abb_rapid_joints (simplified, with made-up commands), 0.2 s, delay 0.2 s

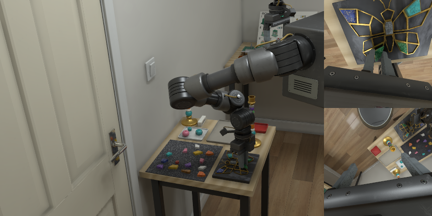R joints 133 8 -86 126 -69 39 -143, 315 -31 484, 0 0 -100, 0 100 0, 110. L joints 68 36 -124 133 -64 -44 7, 253 254 44, 0 -1 -100, 9 -100 1, 17. Torso joints 856. Camera -698 1339 989, 73 -54 -42, -62 -78 -9
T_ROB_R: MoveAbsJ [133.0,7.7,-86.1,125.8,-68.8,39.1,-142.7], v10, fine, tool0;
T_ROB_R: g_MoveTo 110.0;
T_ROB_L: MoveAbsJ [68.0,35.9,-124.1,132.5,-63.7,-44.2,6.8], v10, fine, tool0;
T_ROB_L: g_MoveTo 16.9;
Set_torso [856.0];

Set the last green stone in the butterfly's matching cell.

T_ROB_L: MoveAbsJ [66.5,35.5,-124.0,130.4,-63.0,-44.8,5.2], v50, fine, tool0;
T_ROB_L: g_MoveTo 10.9;
